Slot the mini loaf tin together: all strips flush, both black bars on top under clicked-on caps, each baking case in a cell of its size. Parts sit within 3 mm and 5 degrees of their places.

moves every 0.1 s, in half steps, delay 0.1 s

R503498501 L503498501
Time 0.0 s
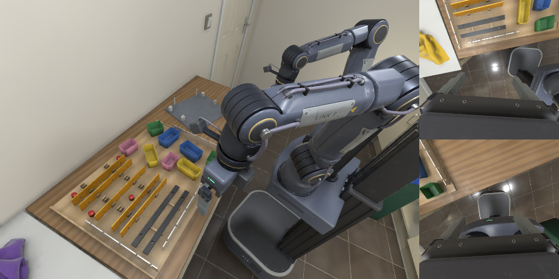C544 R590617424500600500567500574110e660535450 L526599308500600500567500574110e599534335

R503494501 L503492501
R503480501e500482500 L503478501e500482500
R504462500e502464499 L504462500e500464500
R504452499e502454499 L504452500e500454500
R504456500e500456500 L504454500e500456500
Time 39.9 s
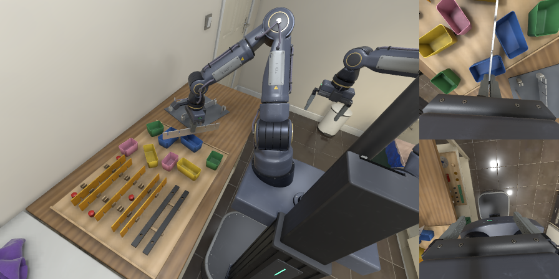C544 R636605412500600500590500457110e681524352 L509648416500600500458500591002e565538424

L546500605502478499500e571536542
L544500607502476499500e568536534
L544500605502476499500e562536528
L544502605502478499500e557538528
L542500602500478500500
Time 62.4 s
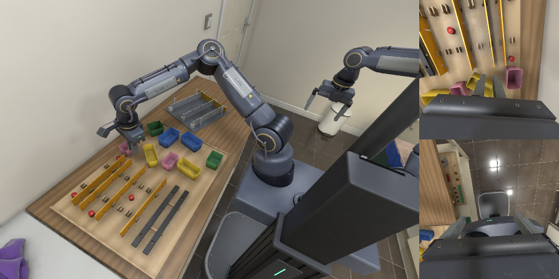C544 R636605412500600500590500457110e681524352 L451648374500600500423500563016e513567416

L449498425499472503500
L466498449501482502500
L481498473501490502500
L493498488
L499498496
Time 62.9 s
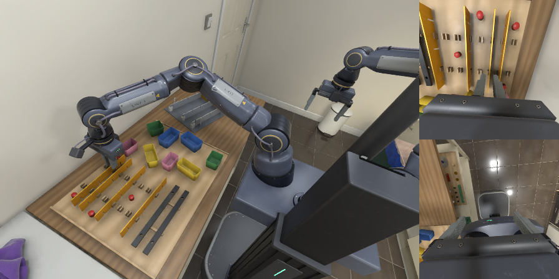C544 R636605412500600500590500457110e681524352 L439649357500600500411500545016e502576402

hold
hold
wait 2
L503498501
hold
hold
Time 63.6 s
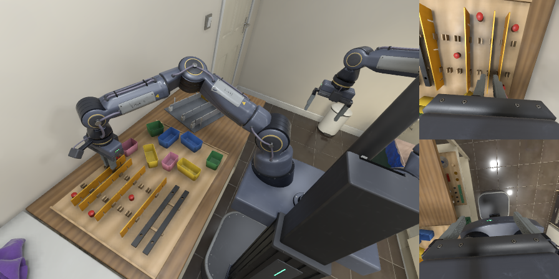C544 R636605412500600500590500457110e681524352 L439649357500600500411500545016e502576402

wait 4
L503508501
L503520503
L505538507e495524508
L505552507e493532511
L504556505
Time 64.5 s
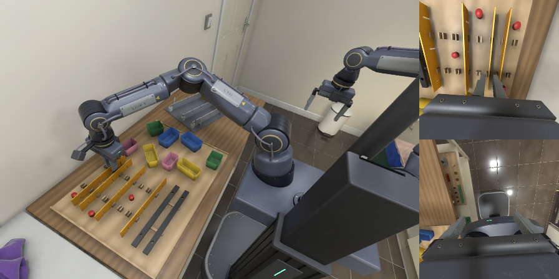C544 R636605412500600500590500457110e681524352 L439653358500600500411500545016e501578403

L503552503
L503540501
L502524499
L502510499
hold
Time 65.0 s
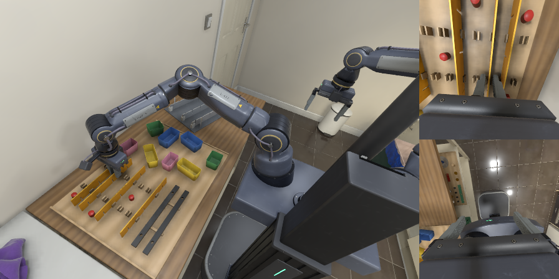C544 R636605412500600500590500457110e681524352 L440665359500600500411500545016e500584404

L502500499
hold
L499498498500500500484
hold
hold
hold
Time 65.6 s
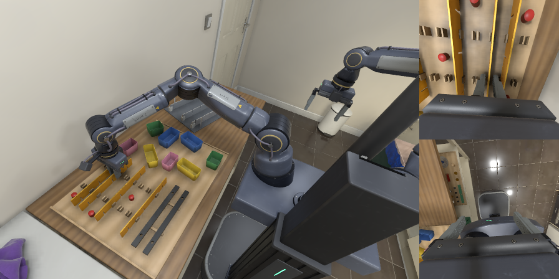C544 R636605412500600500590500457110e681524352 L439665359500600500411500545006e500585404

hold
hold
L502496499
L502484499
L502464499
L502434499
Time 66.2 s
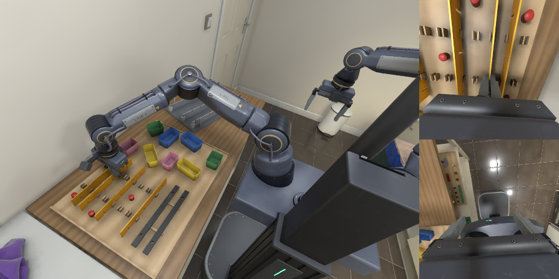C544 R636605412500600500590500457110e681524352 L440664359500600500411500545002e500583404

L505410502500504500500e517458504
L520418525500518500500
L538442550500532500500
L554470576500540500500
L565490589499540498500
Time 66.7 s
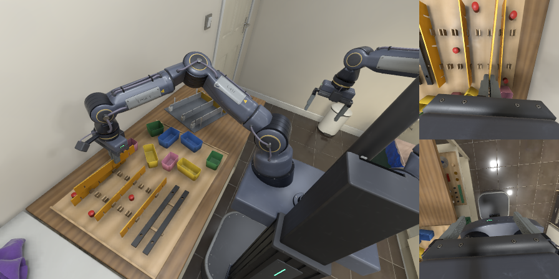C544 R636605412500600500590500457110e681524352 L443647364499600500417500555002e506572408

L570500596499538498500e570454561
L570500596500538500500e572458556
L569500594500538500500
L570500596500538500500
L570502596500538500500
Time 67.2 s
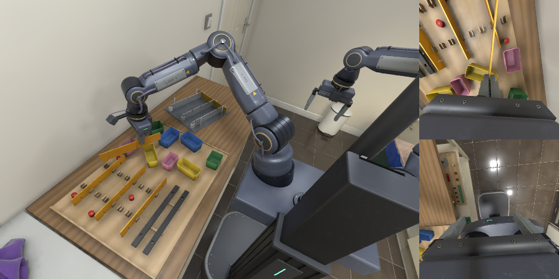C544 R636605412500600500590500457110e681524352 L462646391499600500444500583002e529556424

L568500596502538499500e573464524
L567500592501538497500
L569502592499538498500
L569502592500536500500
L567500594500538500500e564480512
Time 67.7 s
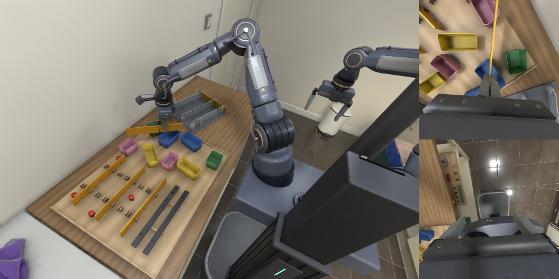C544 R636605412500600500590500457110e681524352 L478647414500600500472500596002e544549429

L567500594500538500500e562486513
L569500592500536500500e557490511
L569500594502538499500e555492509
L567500592502538499500e548498510
L567500594502538499500e547502512
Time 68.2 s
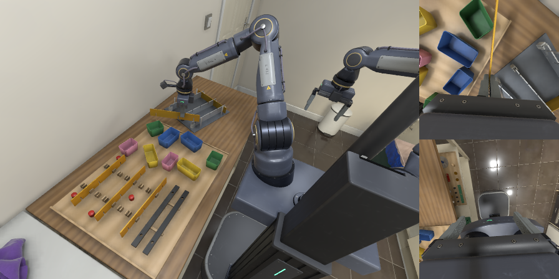C544 R636605412500600500590500457110e681524352 L496647439500600500506500600002e560545431

L567500592500536500500
L569500592500538500500
L569502594502538499500
L567500592502538499500
L566500591500538500500e535522519
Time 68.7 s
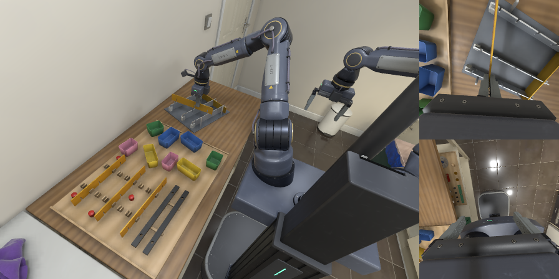C544 R636605412500600500590500457110e681524352 L515648467500600500543500590002e573547436

L565500589500536500500e534526522
L564500585502534499500e529526521
L544498560502524499500
L529498536502516499500
L512498515
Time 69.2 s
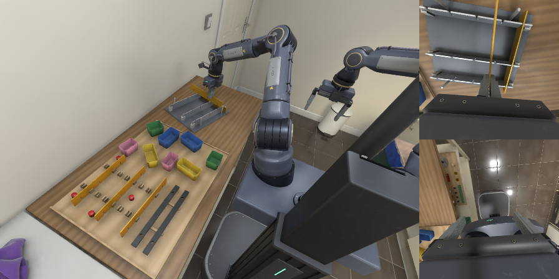C544 R636605412500600500590500457110e681524352 L530649488500600500567500574002e579553440

hold
L501498497501500502500
hold
hold
hold
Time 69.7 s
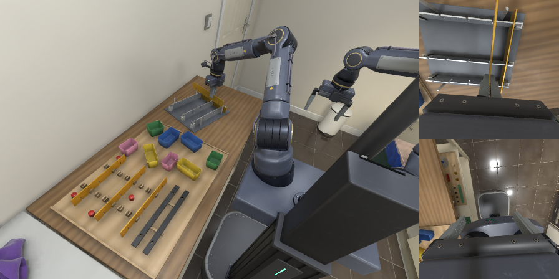C544 R636605412500600500590500457110e681524352 L531649490500600500568500573002e580553440

hold
L499496496
hold
L500496496
L500498496
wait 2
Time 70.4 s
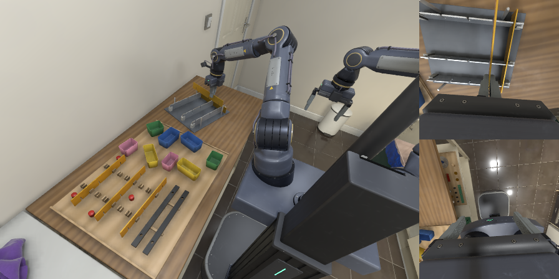C544 R636605412500600500590500457110e681524352 L530649489500600500568500573002e580553440

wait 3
L501510497
L501524497
L501540497
L499546498
L502538499
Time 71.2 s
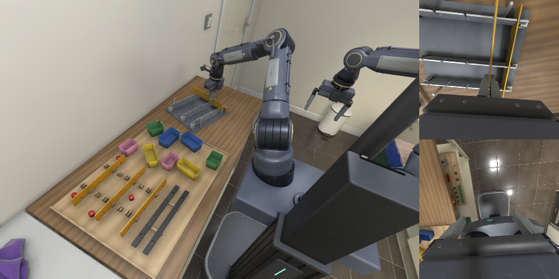C544 R636605412500600500590500457110e681524352 L530656489500600500568500573002e579555442

L501526497
L501516497
L499512498
L499516498
L501520497
